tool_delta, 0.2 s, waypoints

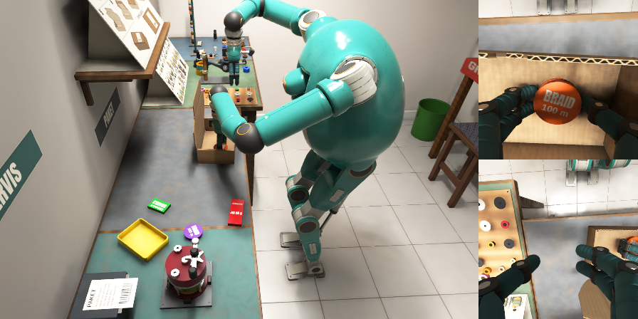R -20 635 1312, 0 100 0, 4 0 -100, 44, tips 0 -31 146, 12 30 146, -12 30 147. L -70 818 1077, 1 100 0, -4 0 -100, 52, tips 0 35 145, 12 -33 146, -12 -34 146. Base. Camera 838, 0 63 77, 100 0 0

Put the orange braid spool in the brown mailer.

R500500500500500500501t500500500i500500500m500500500 L500501504500500500485t500494499i500503499m500504500 B500500500
